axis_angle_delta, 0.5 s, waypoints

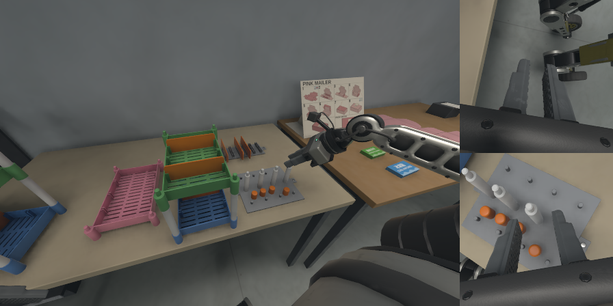R 352 -417 141, 57 28 -77, 43 -90 0, 34. L 298 190 155, -15 -55 -82, -96 27 0, 16. Base. Head -30 37. Camera 115 -44 470, 69 -40 -61, -50 -86 0

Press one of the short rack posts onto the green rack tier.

right position: -0.1 -3.6 -2.6; rotation: 0.03 -0.08 -1.00 5.9
left position: 0.0 0.0 0.0; rotation: 0.09 0.50 -0.86 0.5
base: 0.0 0.0 0.0
